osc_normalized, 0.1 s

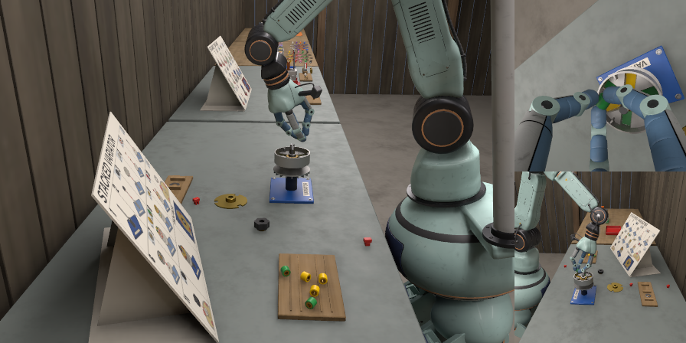R 253 -153 153, -38 -22 -90, 78 44 -44, 10, tips 0 -11 145, 13 5 146, -13 5 146. Base. Camera 306 1012 512, 5 -93 -37, -100 -5 0

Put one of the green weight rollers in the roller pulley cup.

[-0.001, 0.000, -0.025, 0.000, 0.000, 0.000, 1.00, 0.000, 0.000, 0.000, 0.000, 0.000, 0.000, 0.000, 0.000, 0.000, 0.000, 0.000, 0.000]
